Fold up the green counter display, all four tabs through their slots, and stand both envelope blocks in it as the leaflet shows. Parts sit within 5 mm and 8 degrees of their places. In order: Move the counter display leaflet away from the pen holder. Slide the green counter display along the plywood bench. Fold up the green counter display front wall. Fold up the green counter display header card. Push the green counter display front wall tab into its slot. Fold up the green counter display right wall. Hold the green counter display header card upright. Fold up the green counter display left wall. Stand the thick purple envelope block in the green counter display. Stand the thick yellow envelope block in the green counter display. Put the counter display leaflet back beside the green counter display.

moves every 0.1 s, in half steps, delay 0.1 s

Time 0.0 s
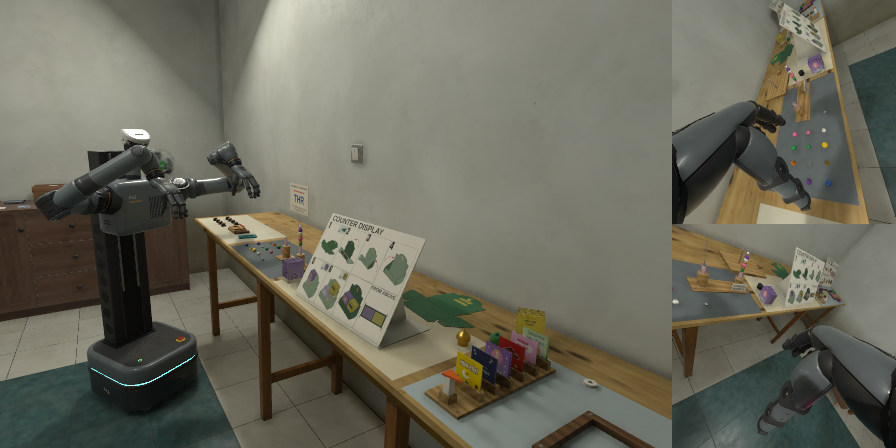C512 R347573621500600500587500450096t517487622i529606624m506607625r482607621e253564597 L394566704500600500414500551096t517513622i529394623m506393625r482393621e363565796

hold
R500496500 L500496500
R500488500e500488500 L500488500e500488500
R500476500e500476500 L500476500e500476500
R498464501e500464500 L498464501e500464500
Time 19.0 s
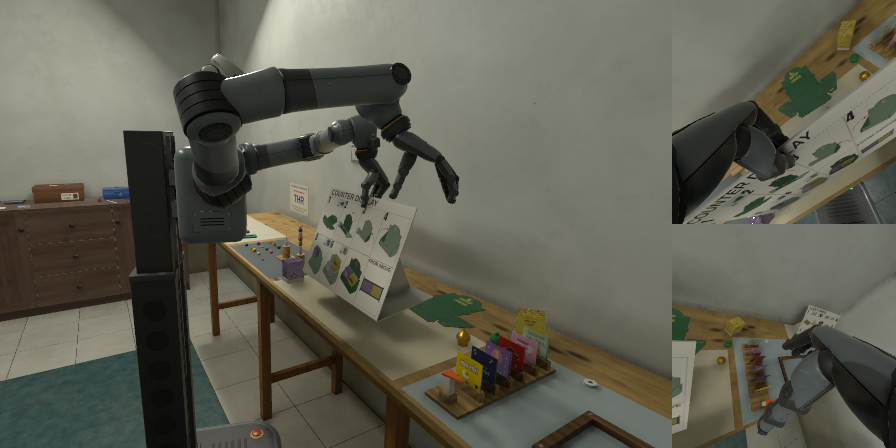C512 R547530462500600500598500481096t517487622i529606623m506607625r482607621e448490417 L525546539464591481420459457000t517465623i524451624m506451624r487452621e477510616

L541440540500502500500e489460501
L531454531e494478500
L522468520e497488497
L510484511
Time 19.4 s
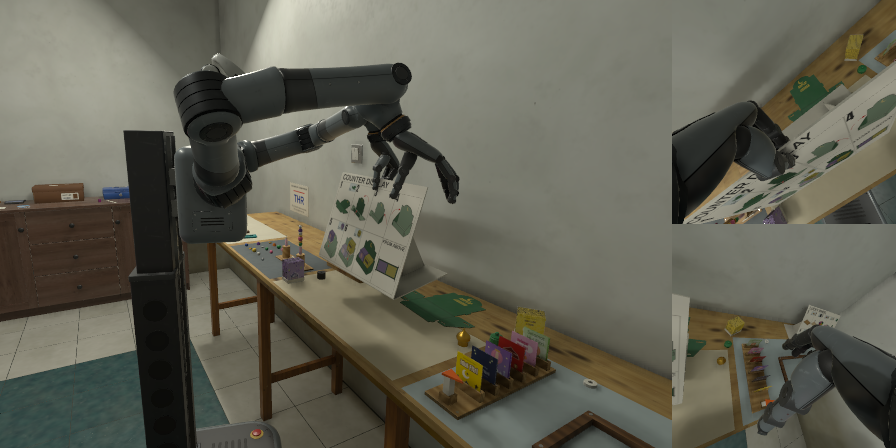C512 R547530462500600500598500481096t517487622i529606623m506607625r482607621e448490417 L533536546464591481419459458000t517465623i524451624m506451624r487452621e475502617

L503494503
L500498500
hold
hold
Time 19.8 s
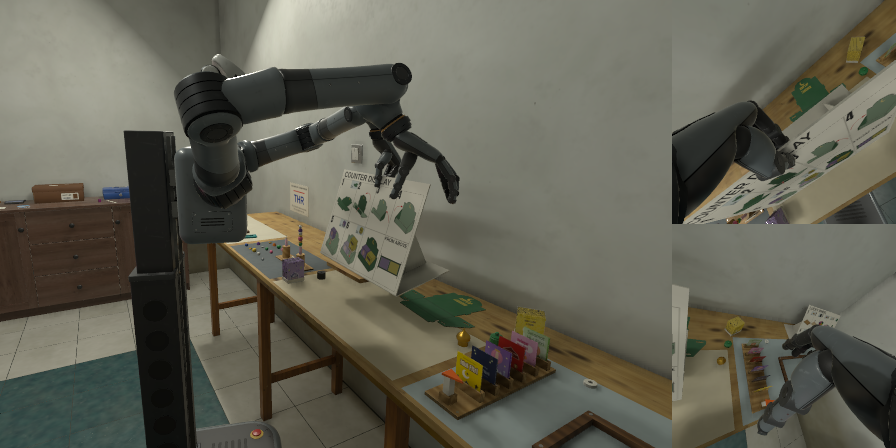C512 R547530462500600500598500481096t517487622i529606623m506607625r482607621e449490417 L534534547464591482419460457000t517465623i524451624m506451624r487452621e475501616

hold
L502496517
L504494538
L505490566
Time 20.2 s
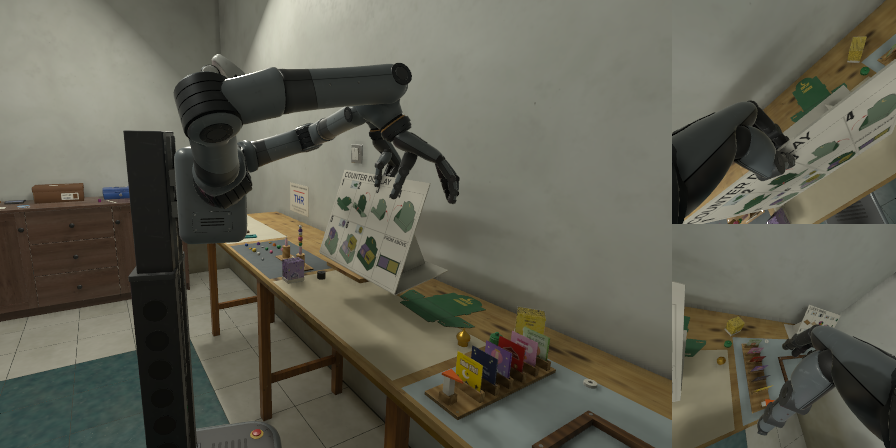C512 R547530462500600500598500481096t517487622i529606623m506607625r482607621e448490417 L534534549464592482419460457000t517465623i524451624m506451624r487452621e475501617

L508486587
L509484600
L510484604
L508484603e463498546
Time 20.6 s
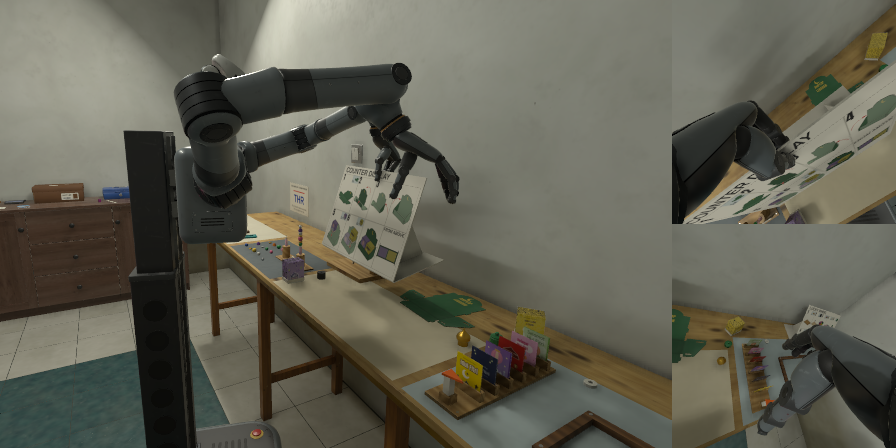C512 R547530462500600500598500481096t517487622i529606623m506607625r482607621e448490417 L536532568464591481419460457000t517465623i524451624m506451624r487452621e470502627

L504486602e459498545
L490490601e454504548
L478494600e450506549
L469496599e442502549
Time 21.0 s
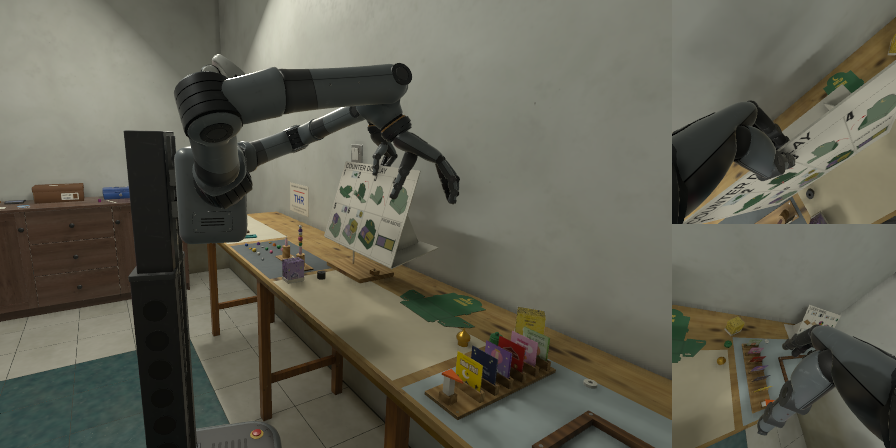C512 R547530462500600500598500481096t517487622i529606623m506607625r482607621e448490417 L536529590464592481419460457000t517465623i524451624m506451624r487452621e461503637

L465496600
L466496598499502502500
L466496598
L466496598
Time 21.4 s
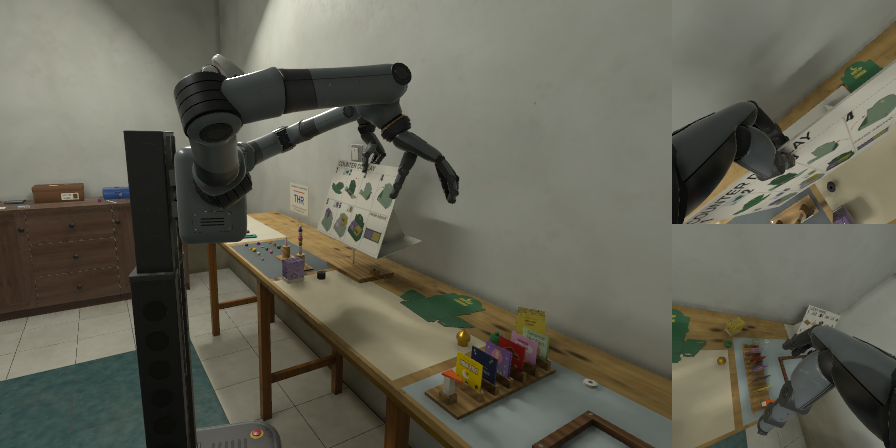C512 R547530462500600500598500481096t517487622i529606623m506607625r482607621e449490417 L529529612464591481419459458000t517465623i524451624m506451624r487452621e448504647

L466496598
L466496598
L466496598e446494517
L464498598i499516492m500503498r500502499
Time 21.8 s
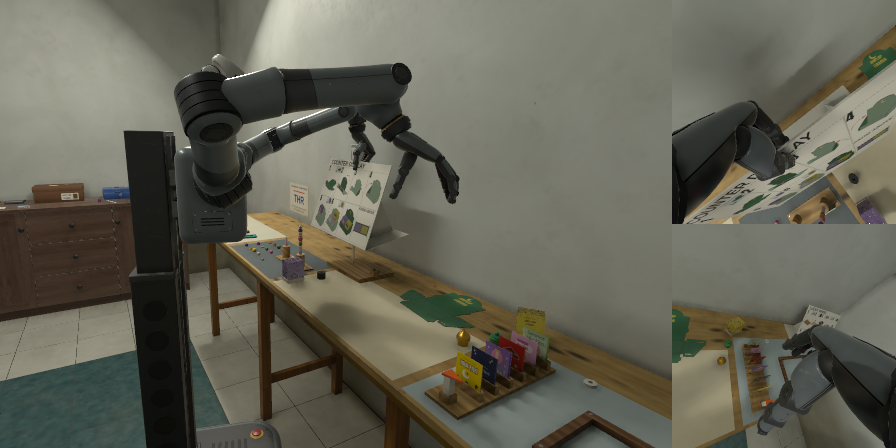C512 R547530462500600500598500481096t517487622i529606623m506607625r482607621e448490417 L521529634464591481419459458000t517465623i524451624m506451624r487452621e436504652

L462498597
L456500594
L453500593
L451502592
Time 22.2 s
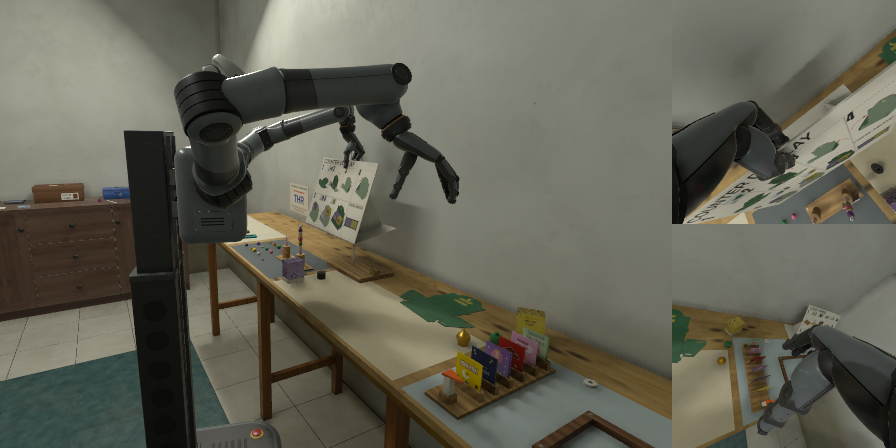C512 R547530462500600500598500481096t517487622i529606623m506607625r482607621e448490417 L512529655464591481419459458000t517465623i524451624m506451624r487451621e425504655

L449502592
L449502590
L449502590
L449502592
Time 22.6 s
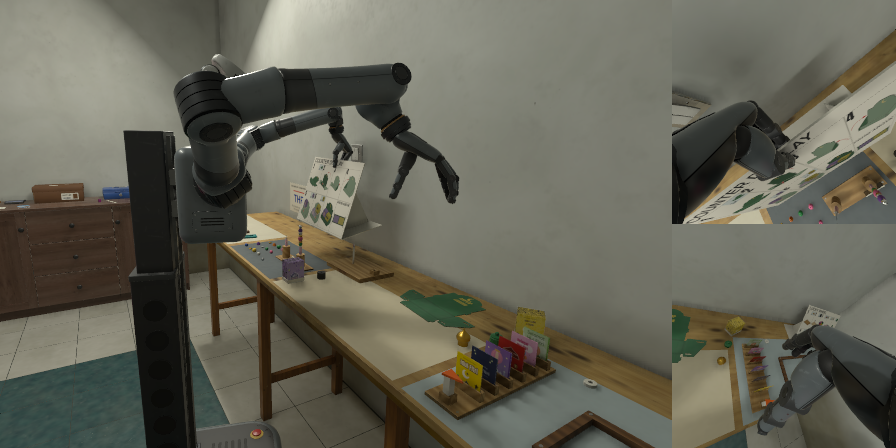C512 R547530462500600500598500481096t517487622i529606623m506607625r482607621e448490417 L502530675464591481419459458000t517465623i524451624m506451624r487451621e416503656

L451502590
L452502589
L453506585
L459520570
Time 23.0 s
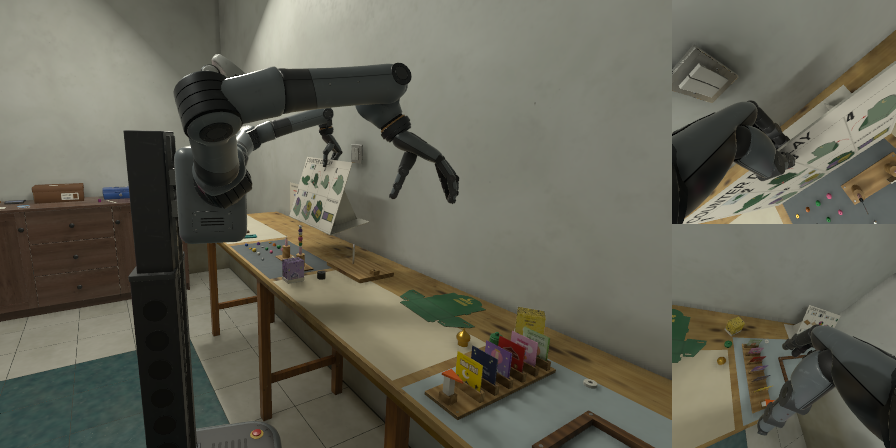C512 R547530462500600500598500481096t517487622i529606623m506607625r482607621e448490417 L491531695464591481419459458000t517465623i524451624m506450624r487451621e412503656

L467536553
L476554535
L482566522
L486570515
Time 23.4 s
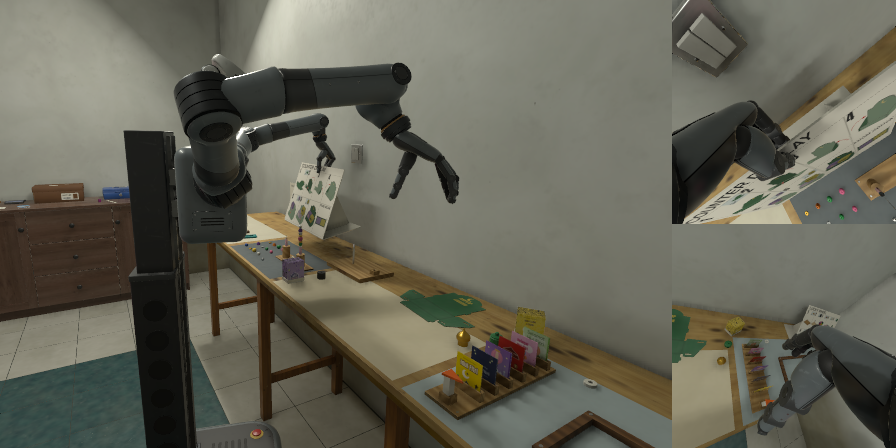C512 R547530462500600500598500481096t517487622i529606623m506607625r482607621e448490417 L484541706463591481419459458000t517465623i524451624m506451624r487451621e410505656

L488570513
L491566512
L494558509i499517492m500503499r500501500
L496548507
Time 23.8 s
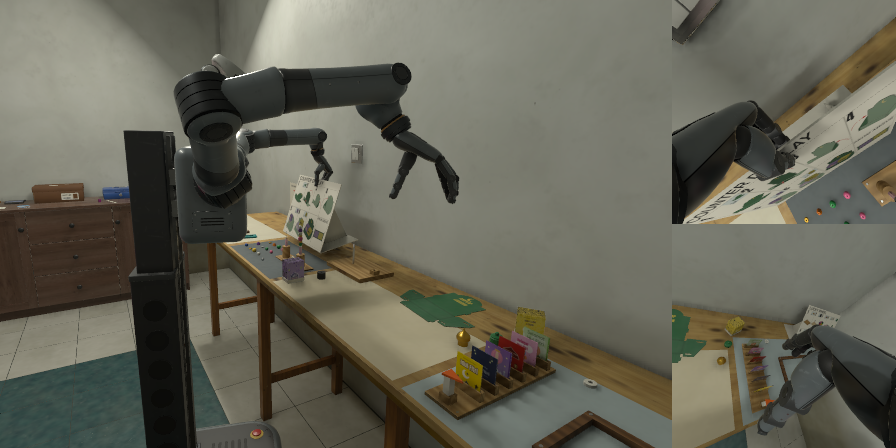C512 R547530462500600500598500481096t517487622i529606623m506607625r482607621e448490417 L482556709463591481419459458000t517465623i524451624m506450624r487451621e407506657

L503538505
L514528508e516506500
L524522512t503476490r500503499
L529516516
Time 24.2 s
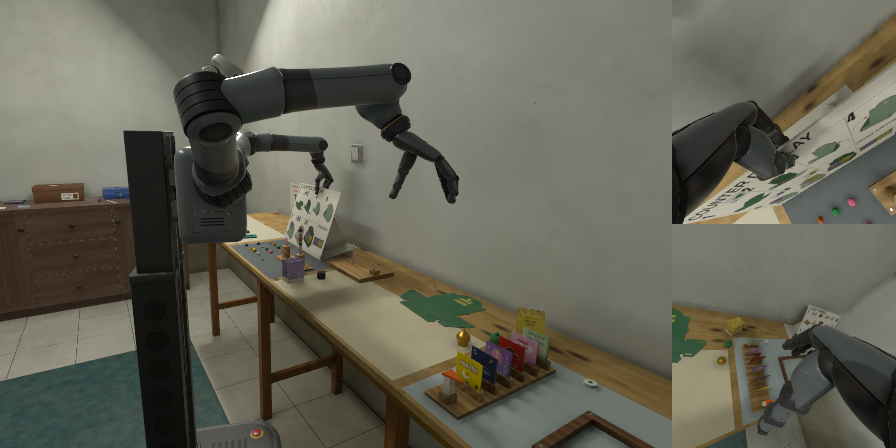C512 R547530462500600500598500481096t517487622i529606623m506607625r482607621e448490417 L484564711463591481419459458000t517465623i524451624m506450624r487451622e408508657

L530518518
L528518520
L526516517
L519514513
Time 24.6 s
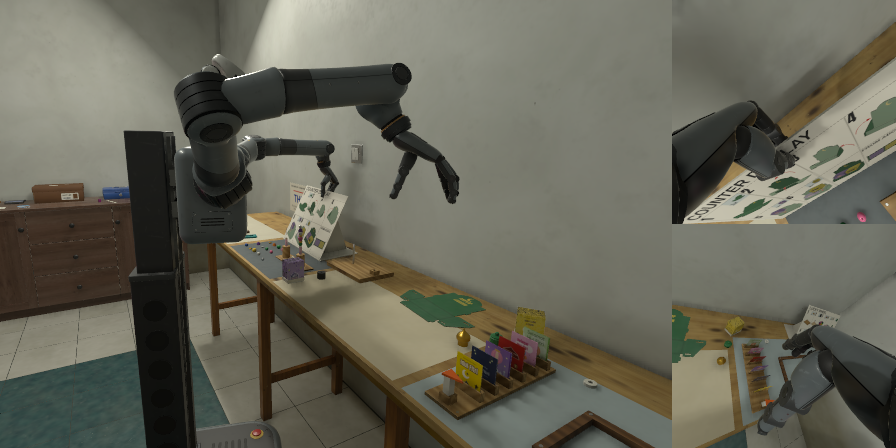C512 R547530462500600500598500481096t517487622i529606623m506607625r482607621e448490417 L490568715463591481419458458000t517465623i524451624m506450624r487451622e418512658

L513508507502500499500
L505502503
hold
hold
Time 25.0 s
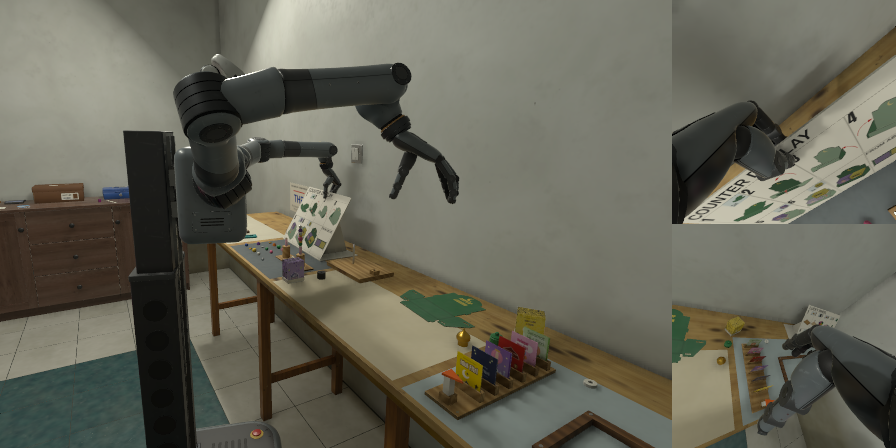C512 R546530462500600500598500481096t517487622i529606623m506607625r482607621e449490417 L492570716464591482419459458000t517465623i524451624m506450624r487451622e422514658

hold
Lt503482493i499513494m500502498
Lt501494498i500504498m500501499r500501500
Lt500501500i500499500m500499500r500499500
Lt500501500i500499500m500499500r500498500
L500502500t500501500i500498500m500498500r500497500
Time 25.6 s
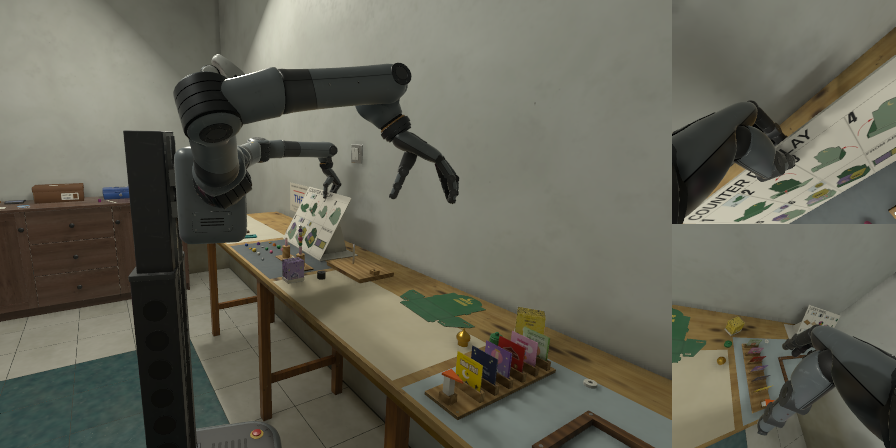C512 R547530462500600500598500481096t517487622i529606623m506607625r482607621e449490417 L492570716464591482419459458000t517466623i524450624m506450624r487450622e422514658

Lt500502500i500498500m500497500r500497500
Lt500505500i501493500m500492501r499493500
Lt500511500i501486501m500488500r499488499
Lt500514500i502483500m500485500r499485500
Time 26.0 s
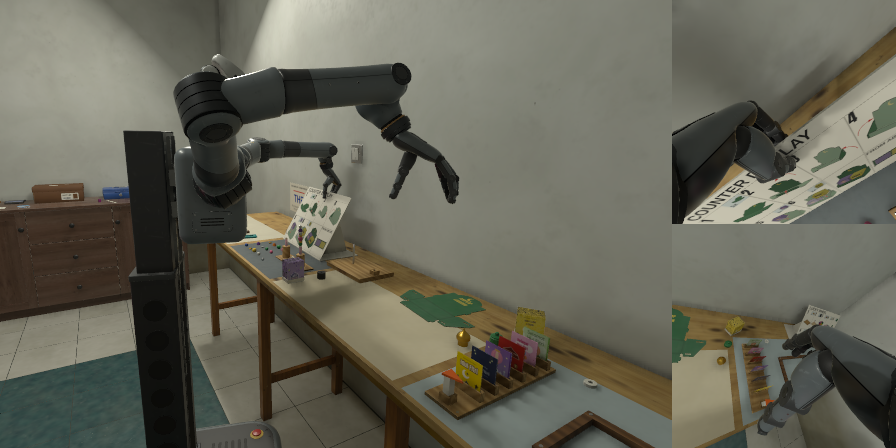C512 R547530462500600500598500481096t517487622i529606623m506607625r482607621e449490417 L492570716464591482419459458006t517469623i524447624m506446624r487446622e422514658

Lt500513500i502482500m500488500r499484500
Lt500506500m500488501r499488500
Lt500501500
Lt500498500
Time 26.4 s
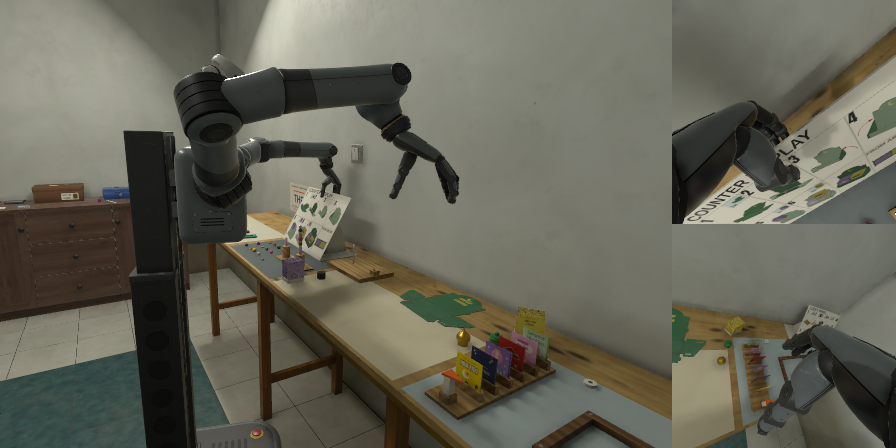C512 R547530462500600500598500481096t517487622i529606623m506607625r482607621e449490417 L493570716464591482419459458039t516484623i526427625m506430624r485428622e422514658

hold
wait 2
L500498500t500502500i500498500m500498499r500498500
L504490501
L509480505m500498500
